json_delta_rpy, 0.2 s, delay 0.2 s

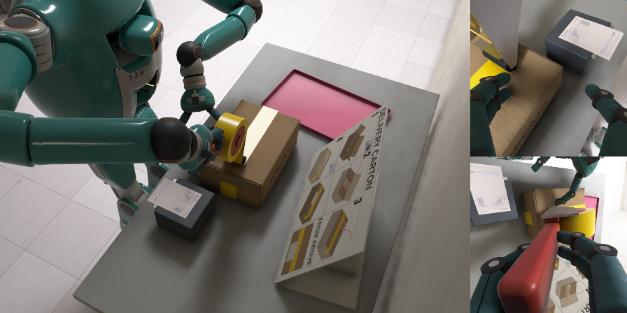R 457 -221 288, -5 60 -80, 8 80 59, 16, tips 0 -16 145, 12 17 146, -12 18 146. L 356 -79 119, 44 -56 -70, -85 -51 -12, 100, tips 0 59 145, 12 -58 147, -12 -59 146. Base. Camera 765 -726 993, -28 57 -77, 90 44 0

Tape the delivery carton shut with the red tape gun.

{"right": {"position": {"x": 0.5, "y": -8.1, "z": -0.9}, "rotation": {"roll": 0.4, "pitch": 0.0, "yaw": 0.0}, "grip": 0.01}, "left": {"grip": 0.79}}
